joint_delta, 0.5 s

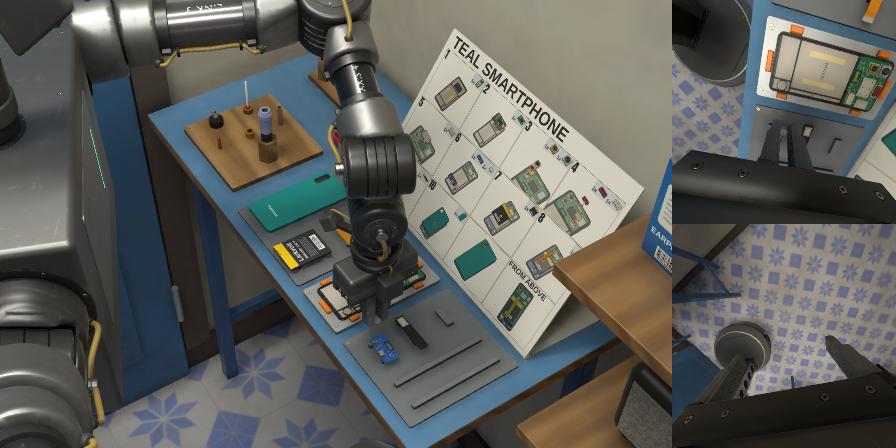R joints -15 121 7 119 -66 22 130, 372 -516 1058, 0 0 -100, 0 -100 0, 110. L joints 93 4 -111 99 -69 -1 116, 465 42 869, 1 0 -100, 93 37 1, 11. Torso joints 743. Base. Camera 260 -795 1939, 12 69 -72, 98 -19 -1

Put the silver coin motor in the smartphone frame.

R503501500499498503499500 L485562481608507446537498 T498 B500500500
